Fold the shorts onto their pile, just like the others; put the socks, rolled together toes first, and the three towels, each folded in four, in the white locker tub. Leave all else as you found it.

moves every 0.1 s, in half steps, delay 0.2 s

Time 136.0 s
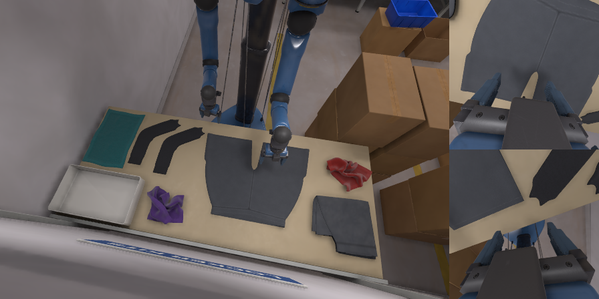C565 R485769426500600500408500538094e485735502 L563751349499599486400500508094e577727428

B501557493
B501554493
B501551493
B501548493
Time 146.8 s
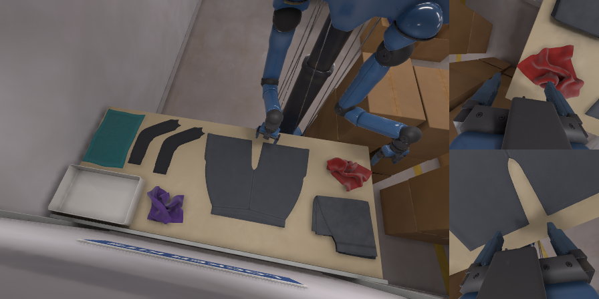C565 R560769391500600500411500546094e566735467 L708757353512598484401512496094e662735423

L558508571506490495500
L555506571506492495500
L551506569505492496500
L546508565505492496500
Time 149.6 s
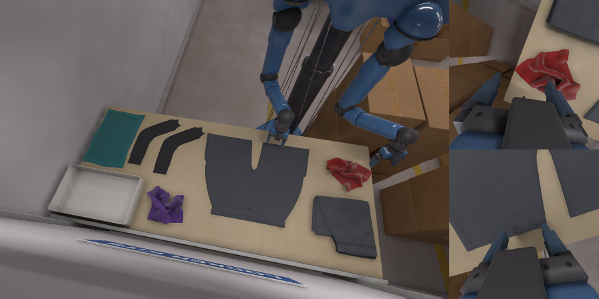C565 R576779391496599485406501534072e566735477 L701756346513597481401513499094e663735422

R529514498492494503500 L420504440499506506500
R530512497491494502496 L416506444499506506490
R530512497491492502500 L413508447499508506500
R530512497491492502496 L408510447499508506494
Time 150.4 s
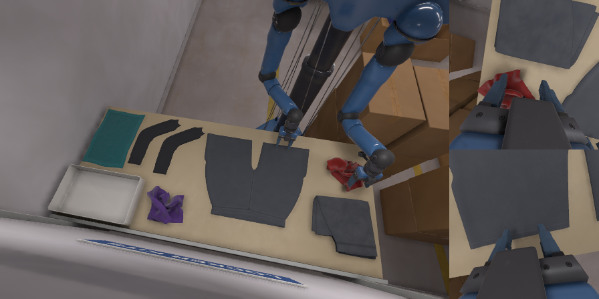C565 R589785389494596473403501525057e564735479 L664759321504597478401507509069e663734408

R532508495493494501500 L401516455499508506500
R532506495496494501500 L403516457499506506494
R529504495 L406516457499506506500
R530506497 L407516459498508507500
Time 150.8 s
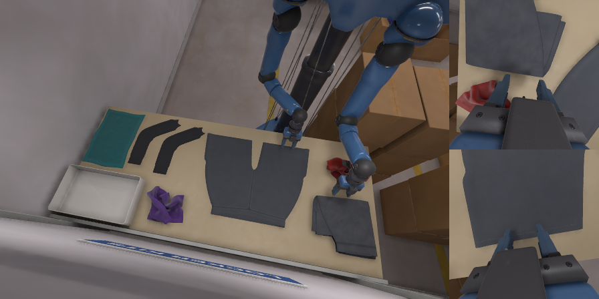C565 R596787388494594468402500520050e564735478 L642762311501597477401504514058e658732398

R532506495 L410516459497508505500
R529506495 L413518457495506504500
R519502498 L412518452494506502500
R507500499 L417516456494508502500
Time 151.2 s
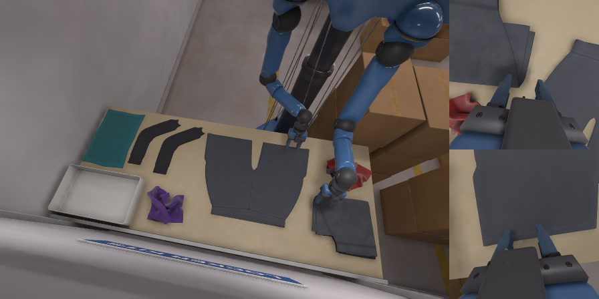C565 R603789387494594467402500519050e565735475 L621766302496597476402501519052e650728389

R500500500 L449510474
L483504491
hold
R503498500498500501500 L504498499498500501500
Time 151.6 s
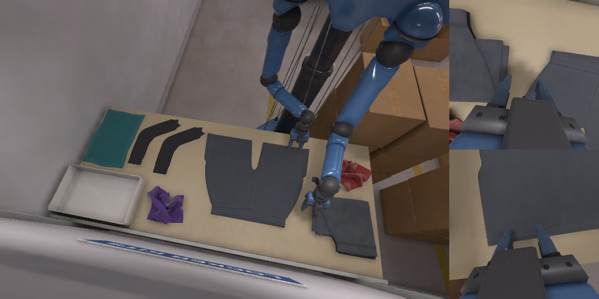C565 R605789386494594467402500519050e566735473 L604770294494596473403500523052e642723381

hold
R500500500
L496500498
L479504489498502501500
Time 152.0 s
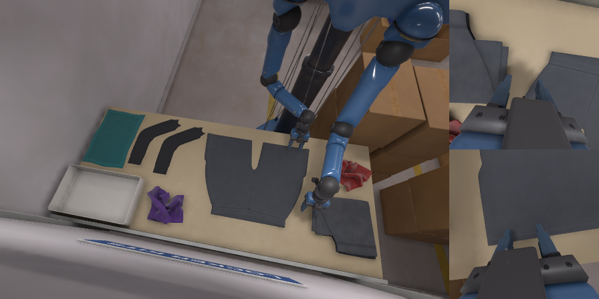C565 R606789386493594466402500519050e566735473 L604770294493596472403500523052e643723381

L460508478496504501500
L446514473494504502500
L441520473494506502500
L442526474494506502500
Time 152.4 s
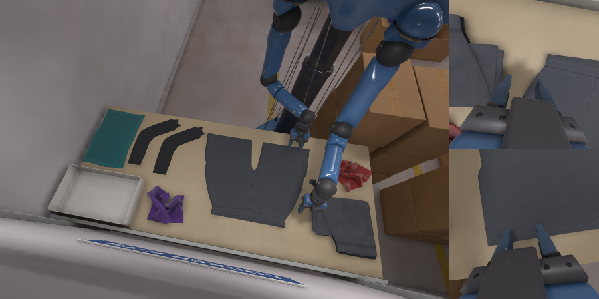C565 R606789386493594466402500519050e566735473 L600771291493595471403500525052e640721379

L443532479491506502500
L445536485491506502500
L447538491492506503500
L454538496491504505500
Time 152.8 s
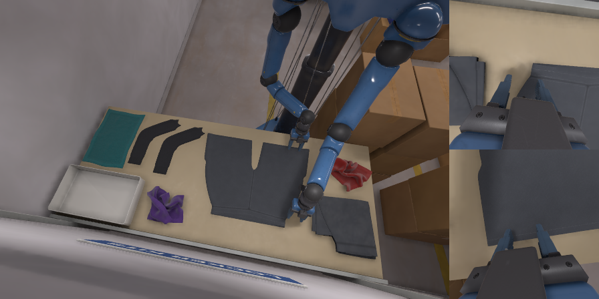C565 R605789386493594466402500519050e566735473 L587777285490594467404500529052e633715373

L462540500490504503500
L470540503490502503500
L475536504491500505500
L486522501494500502500
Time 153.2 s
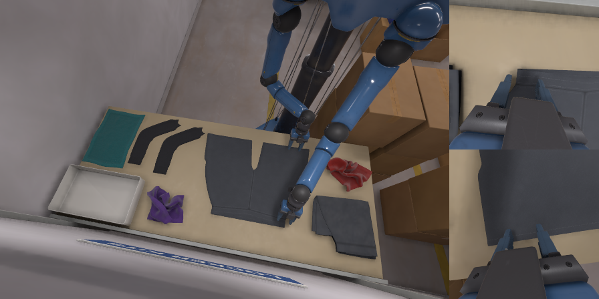C565 R605789386493594466402500519050e566735473 L576786284487591461405500532052e627710370

L496506501
hold
hold
R503500498500490500500
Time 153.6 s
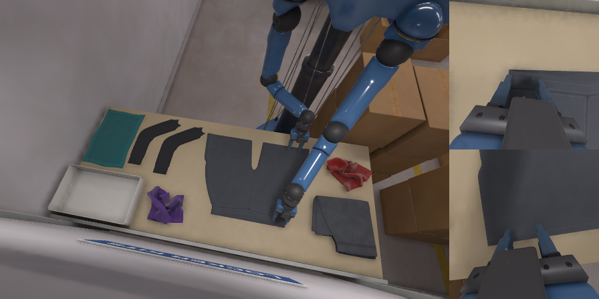C565 R605789386493594466402500519050e566735473 L573791284486589457405500532052e624707369

R508500497499482498500
R509500495499478498500
R512500496500474500500
R515500493500470500500
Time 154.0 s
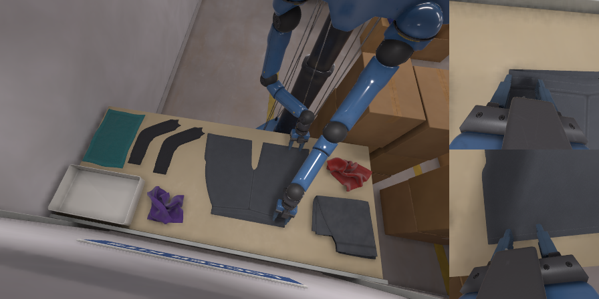C565 R606789386496594466401500512050e566735474 L573791284486589457405500532052e624708369

R518500494500470500500
R518502494497468500500
R519502492497466500500
R521504494500466500500
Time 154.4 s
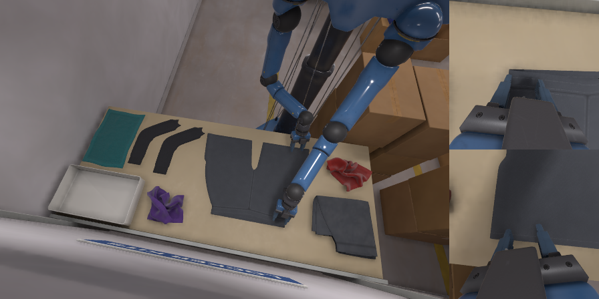C565 R610789384505594466401500487050e566735473 L573791284486589457405500532052e624708369

R522504496500466500500
R522504496499466498500
R523502494499466498500
R522504496500468500500 L502502499
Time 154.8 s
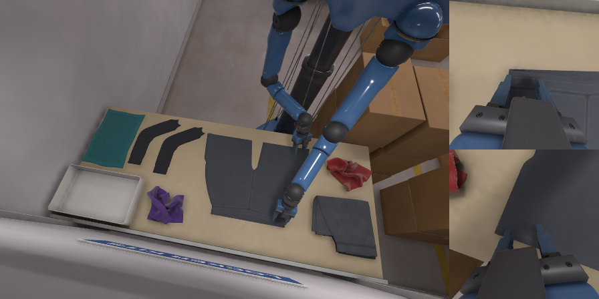C565 R614790383513594467407500464050e567735472 L573791284486589457405500532052e624708369

R522506496500470500500 L504506499
R522508496499472498500 L507508499
R520510497499474498500 L507508499
R520510500497476500500 L504508499
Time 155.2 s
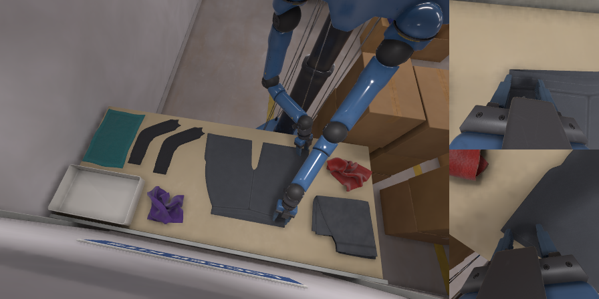C565 R619791382521593471419500442050e568735469 L573792284486589457405500532052e624707369

R520510500497480500500 L504506499
R512506499499488498500
L503500500500500500497
L500500500
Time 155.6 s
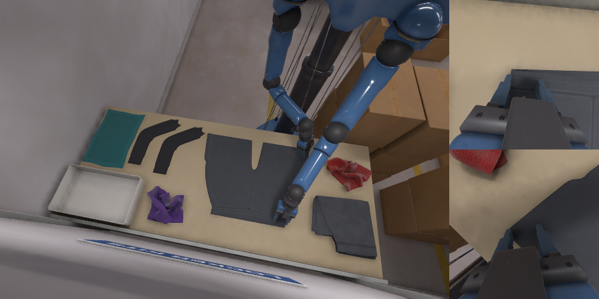C565 R624794382527593474431500428050e569735467 L574794284486589457405500532052e624707368

hold
L500498500500500500508
hold
hold
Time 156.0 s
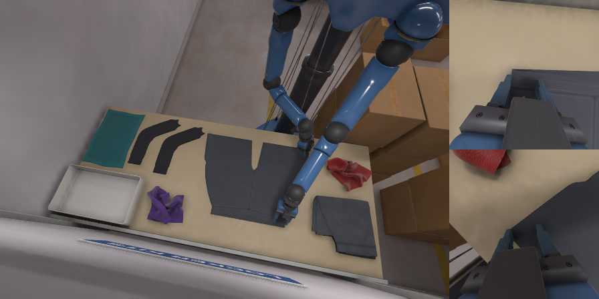C565 R624794381528593474432500427050e570735467 L575794284486589457405500532052e625707368

hold
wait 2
R501500502 L500502500
R503502500 L499504498
R502504499 L499504498
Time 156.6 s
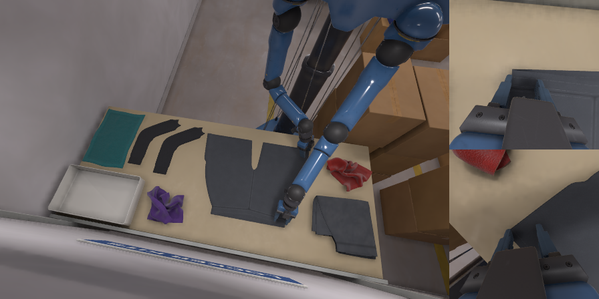C565 R624794381528593474432500427050e570735467 L575794284486589457405500532050e625707368

R502504499 L499504498
R502504499 L500506497
L500506497
R499504498
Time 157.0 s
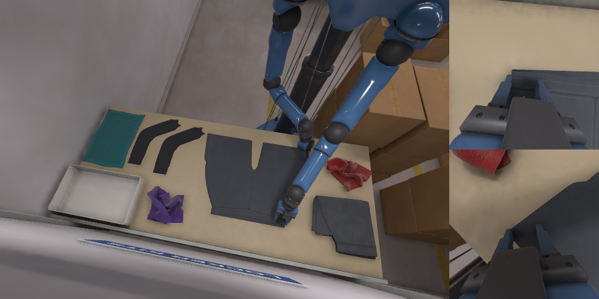C565 R624795381528593474432500427050e570735466 L574794284485589457405500532050e624705367

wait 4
R502506499
hold
hold
R499504498500500500494 L502506499500500500494
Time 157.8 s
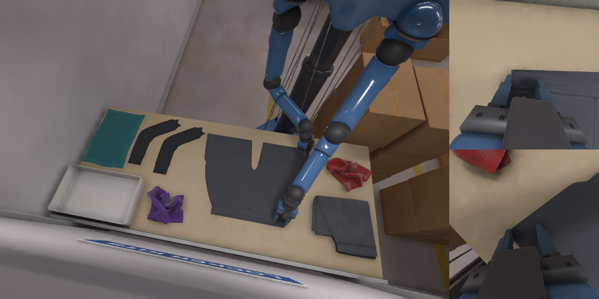C565 R624795381528592474432500427050e570735466 L574794284485589457405500533050e623703365

hold
hold
R499506498
R499506498501500502497 L502506499
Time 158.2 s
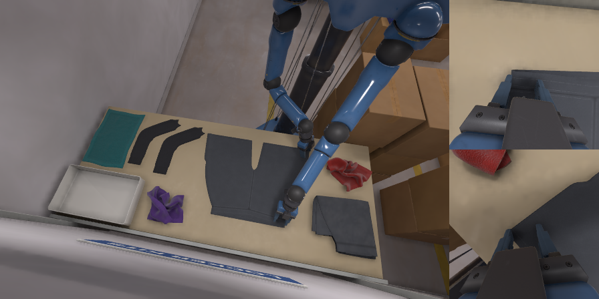C565 R624795381528592474432500427047e570735466 L574794283485589457406499533045e623703365

hold
R500506500500500500496 L502506499499500498494
hold
R499506498500500500497 L504508499
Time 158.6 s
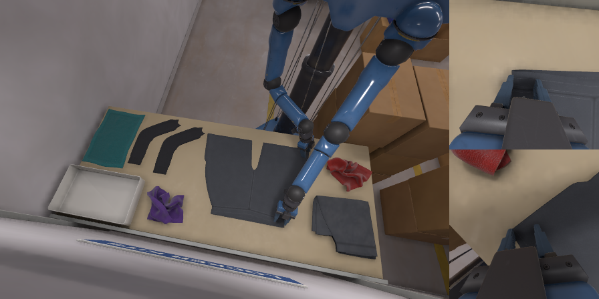C565 R625795381528593474432500427038e570735466 L574794283485589457406499533039e623702365

L504508499500498500497
hold
hold
R497504500501500502496 L504508499500500497495
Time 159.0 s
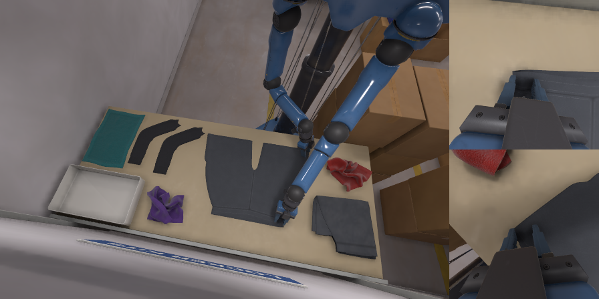C565 R625795381528592474432500427035e570735466 L574794284484589457405499532036e623703365

R499506498
R499506498500500500497
hold
R499506498501500502496 L504506499500500500493
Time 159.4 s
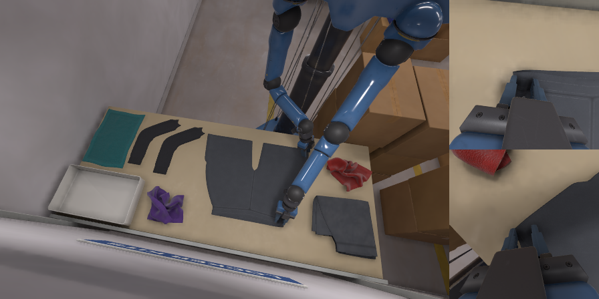C565 R625795381528592474432500427029e570735466 L574794283485589457405499533032e622702365

hold
R500506500500500500493 L504508499500500497493
hold
L506508501
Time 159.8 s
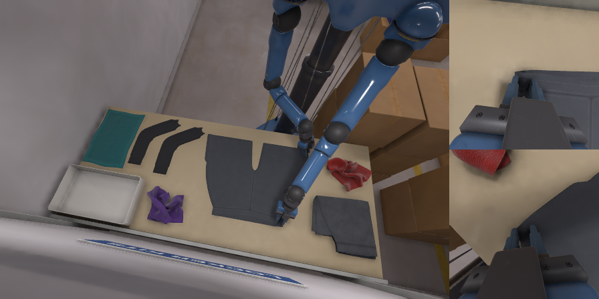C565 R625795381528592474432500427020e570735466 L574794283484589457405499533020e623703365

R499506498501500502500
R499506498501500502493 L506506501500498500493
hold
hold
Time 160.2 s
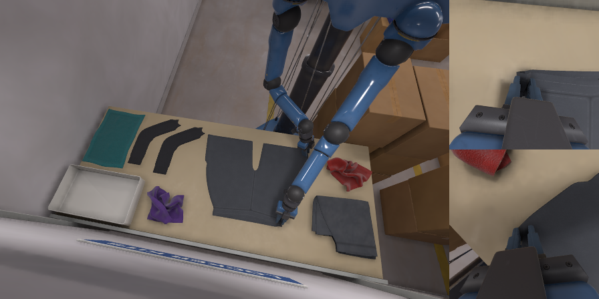C565 R625795381528592474432500427013e570735466 L574794283485589457405500533014e622702364

R498508501
R498508501500500500496 L504508499500500497495
hold
R499506498501500502497
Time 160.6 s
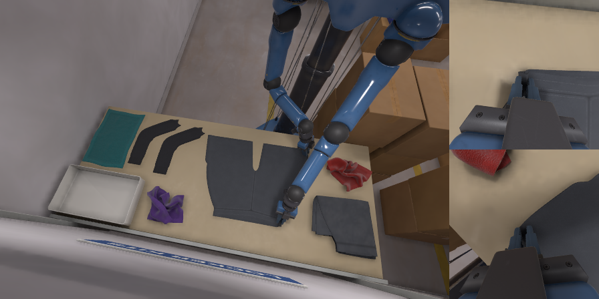C565 R625795381528592474432500427008e570735466 L574794283485589457405499532010e623703365

R499508498 L504506502500500500500
L504506502500500500495
L504508499500500500495
hold
